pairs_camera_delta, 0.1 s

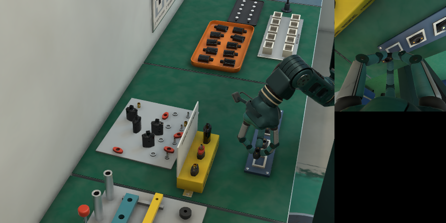R 245 97 1355, 0 81 59, 98 -12 17, 16, tips 0 -17 152, 12 7 151, -15 9 152. Base. Camera 979, 0 -79 -62

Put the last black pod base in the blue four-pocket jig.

position x=+14 y=+9 z=+24 rotation rx=+0.0 ry=-1.6 rz=-1.2 grip=-15 thumb thumb_x=+0 thumb_y=+6 thumb_z=-2 index index_x=-2 index_y=-1 index_z=-1 middle middle_x=+7 middle_y=-4 middle_z=-4 | base forward=+0 left=+0 turn_left=+0.0
